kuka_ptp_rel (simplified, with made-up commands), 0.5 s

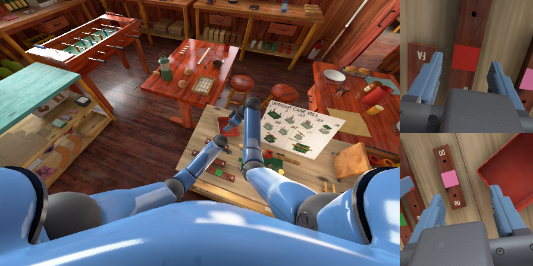R joints 5 24 89 21 -106 -58, 594 -180 992, 12 34 -93, 88 -47 -6, 61. L joints -43 19 76 -12 -98 109, 445 -60 863, 8 19 -98, 92 -38 1, 61. Torso joints 762. Base. Head 0 57. Camera 100 0 1674, 54 0 -84, 0 -100 0

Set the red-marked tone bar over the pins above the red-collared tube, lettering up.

R: PTP_REL {A1 -0.02, A2 -0.03, A3 0.07, A4 -0.01, A5 -0.02, A6 0.02}
R: GRIP(62.0)
L: PTP_REL {A1 0.30, A2 1.03, A3 -8.79, A4 0.78, A5 7.49, A6 1.18}
L: GRIP(53.5)
